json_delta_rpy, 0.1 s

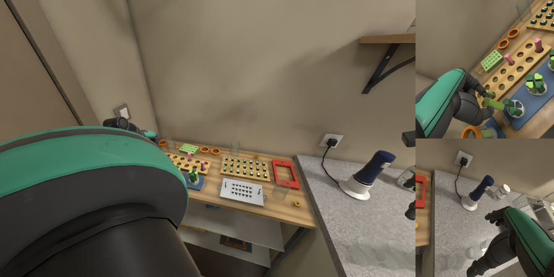R 562 -93 300, 0 0 -100, 100 0 0, 96, tips 15 -12 123, 21 106 124, 4 106 125, -13 107 122, -28 104 102. L 182 651 174, 0 0 -100, -93 -38 0, 8, tips 15 -29 124, 16 -59 126, 6 -44 67, -10 -41 60, -21 -41 54. Base. Head 51 34. Camera 59 69 611, 52 64 -57, 78 -63 -1

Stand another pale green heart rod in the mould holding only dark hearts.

{"left": {"position": {"x": -2.5, "y": 1.1, "z": -15.5}, "rotation": {"roll": -0.1, "pitch": -0.2, "yaw": 3.9}, "grip": 0.00}}
